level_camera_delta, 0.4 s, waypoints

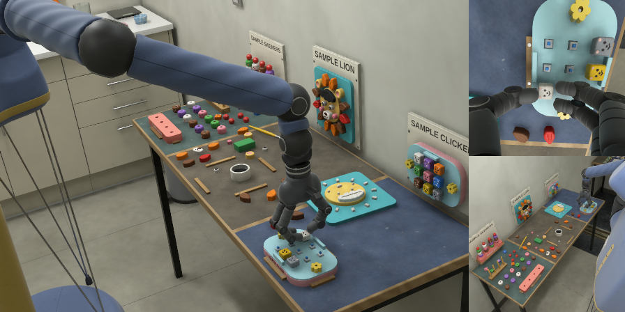R 74 892 1290, 0 100 0, -91 0 -43, 23, tips 0 -24 159, 15 21 160, -15 21 160. Base. Camera 1735, -5 45 89, 99 11 0

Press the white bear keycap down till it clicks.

R490488496497500506500t500500500i500500500m500500500 B500500500
